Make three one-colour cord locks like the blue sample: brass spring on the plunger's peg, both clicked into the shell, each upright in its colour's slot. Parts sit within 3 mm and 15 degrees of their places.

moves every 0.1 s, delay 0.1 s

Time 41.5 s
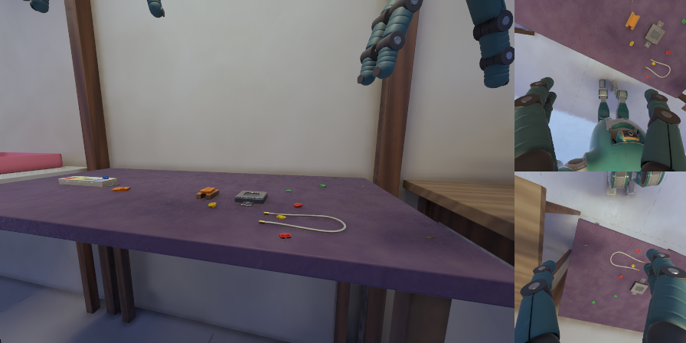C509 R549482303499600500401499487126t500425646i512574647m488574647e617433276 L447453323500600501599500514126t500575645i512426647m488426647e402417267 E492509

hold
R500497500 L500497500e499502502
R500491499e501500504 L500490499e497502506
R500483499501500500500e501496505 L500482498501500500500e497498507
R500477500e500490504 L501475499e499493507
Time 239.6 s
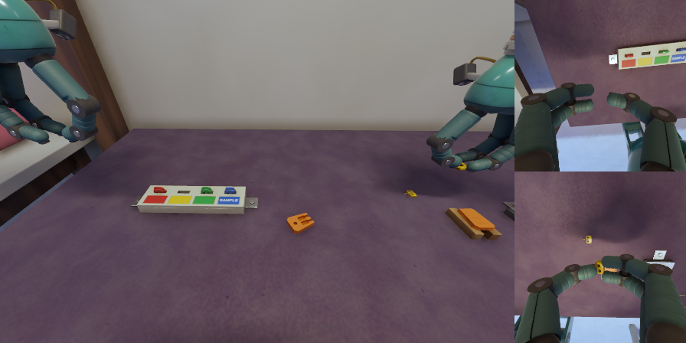C536 R579545308500600499599500516005t500488629i512509630m488509630e629481252 L442529300500600500599500484016t500517630i512484630m488484630e383467257 E500536

R492508516501448500500
R491511516500449500500
R491515515500450500500
R492521513500454500500
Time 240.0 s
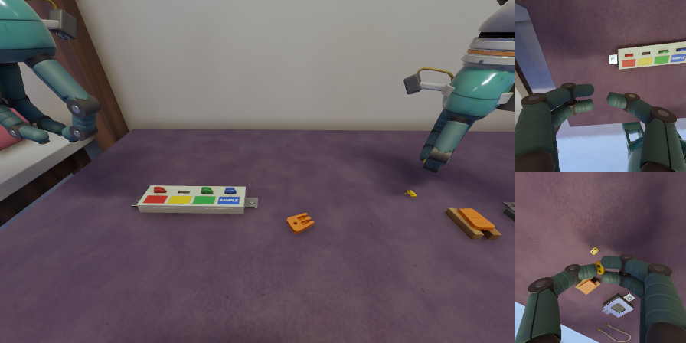C536 R575549315500600499561500579004t500488629i512509630m488509630e623483258 L442529301500600500599500484016t500517630i512484630m488484630e382467257 E500536

R494524511500462501500t500502500i500498499m500497498
R496522507501476501500
R499517503501489500500
R500509501
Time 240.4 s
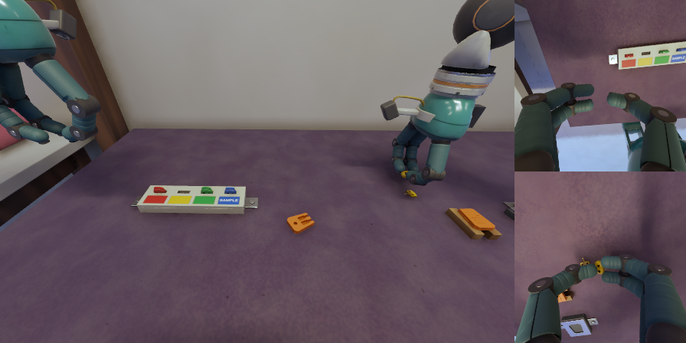C536 R573558319500600500518500598004t500488630i512509630m488509630e619487262 L442529300500600500599500484016t500517630i512484630m488484630e383467257 E500536

R500503500500499500500
hold
hold
R499500501500493500500
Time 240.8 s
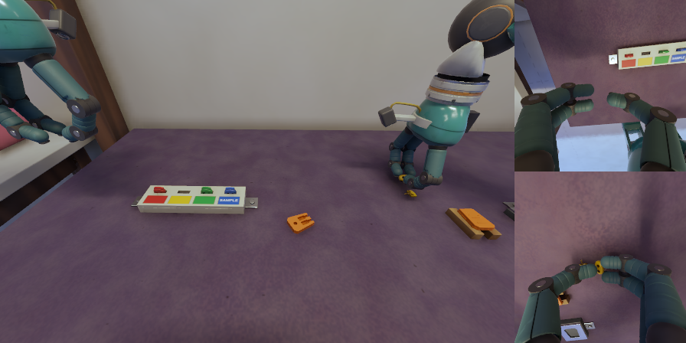C536 R573560319500600500516500599004t500488630i512509629m488509630e618488262 L442529301500600500599500484016t500517630i512484630m488484630e383467257 E500536

R497500502500485500500
R496500502500482500500
R496500502500481500500
R496500502500481500500
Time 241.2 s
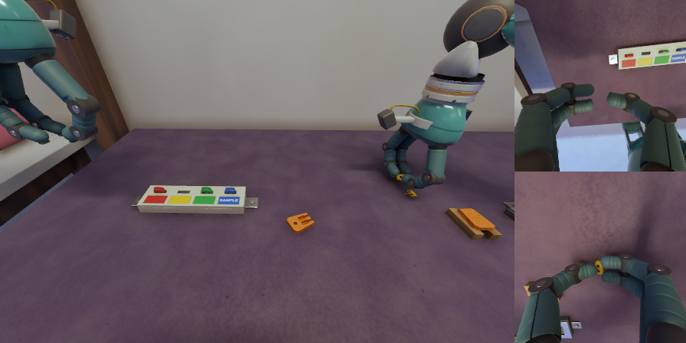C536 R572560320500600500496500600004t500488630i512509629m488509630e618488263 L442529300500600500599500484016t500517630i512484630m488484630e383467257 E500536

R497500503500482500500
R497500503500482500500
R497500502500481500500t500503498i500499500m500498499
R496500502500481500500
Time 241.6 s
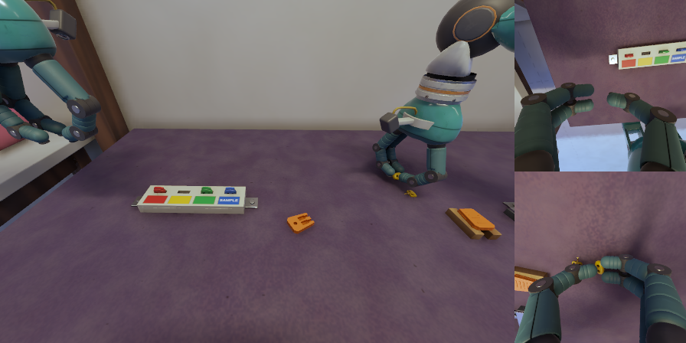C536 R570560321500600500468500595004t500488630i512509629m488509630e616488264 L442529300500600500599500484016t500517630i512484630m488484630e382467257 E500536

R496500502500482500500
R496501502500482500500
R496501502500482500500e498489505
R497500501500488500500e498471510
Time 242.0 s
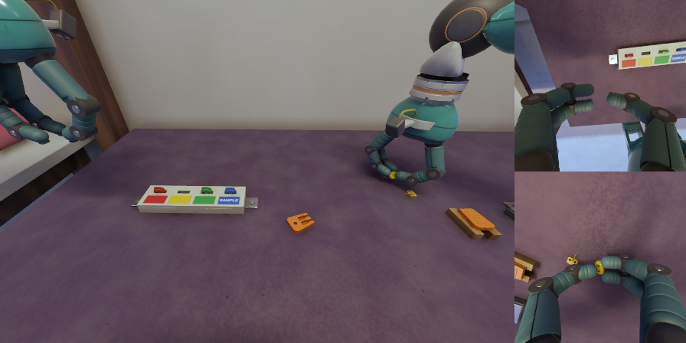C536 R568560322500600500443501582004t500488630i512509630m488509630e615487265 L442529300500600500599500484016t500517630i512484630m488484630e382467257 E500536

R500499501501495500500e499473507
hold
hold
hold
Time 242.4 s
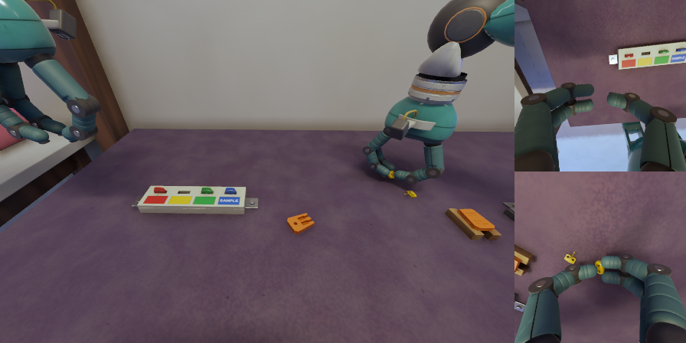C536 R568560322501600501437500577004t500488630i512509630m488509630e614479268 L442529300500600500599500484016t500517630i512484630m488484630e383467257 E500536

hold
Ri500499500
Rt500501499i500499500m500499500
Rt500499500i500501500m500501500
Rt500498500i500502500m500502500
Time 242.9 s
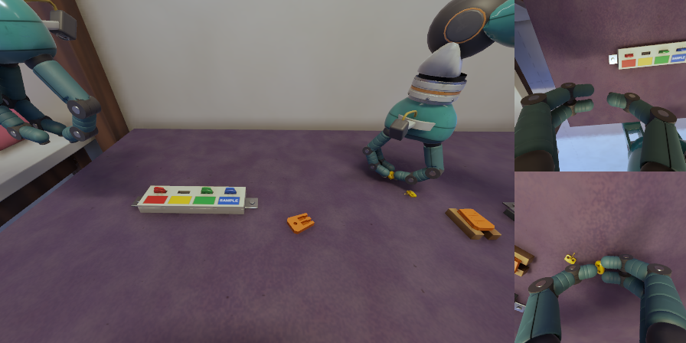C536 R568560322500600501437500578004t500488630i512509630m488509630e614479268 L442530300500600500599500484016t500517630i512484630m488484630e383467257 E500536

Rt500496500i500504500m500504500
Rt500495500i500505500m500506500
Rt500494500i500508500m500508500
hold
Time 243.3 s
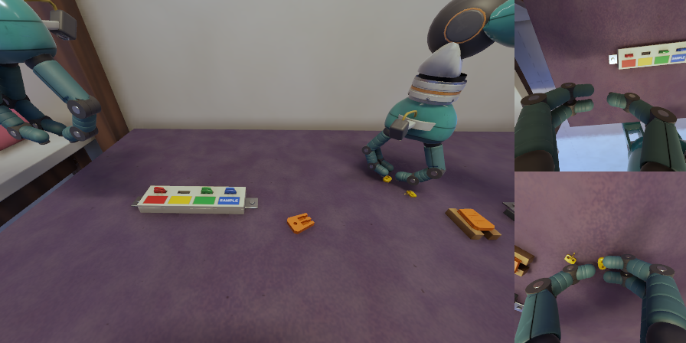C536 R568560322500600500437500578011t500484630i512512630m488512630e614479268 L442530300500600500599500484016t500517630i512484630m488484630e383467257 E500536

Ri500505501
hold
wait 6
R500501500
hold
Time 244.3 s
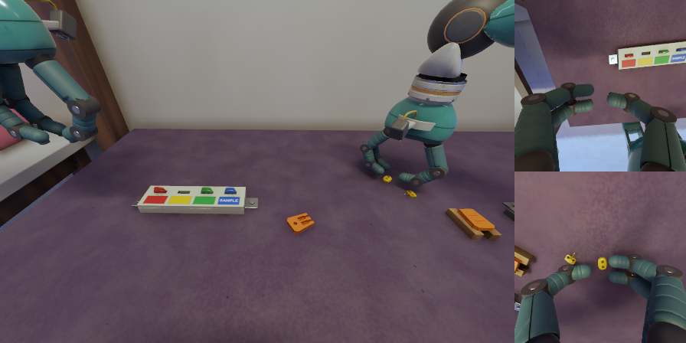C536 R568560322500600500437500578022t500480630i512519631m488519630e614479268 L442530300500600500599500484016t500517630i512484630m488484630e383467257 E500536

hold
hold
R500498500
R501496499500503500500
R505497494500517500500
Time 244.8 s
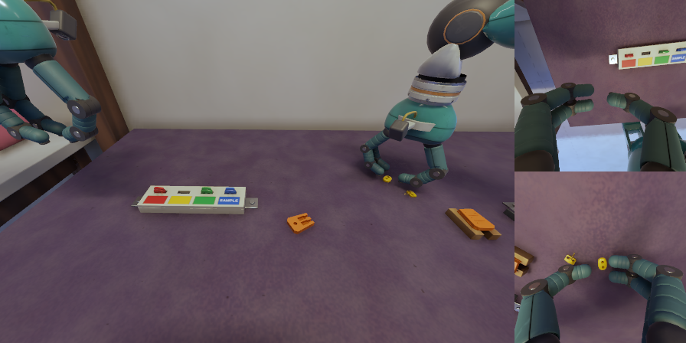C536 R568560322500600500437500578022t500480630i512519631m488519630e614479268 L442530300500600500599500484016t500517630i512484630m488484630e383467257 E500536

R508500488499533501500
R510502485499542501500
R511504485500543500500
R511506485500542500500
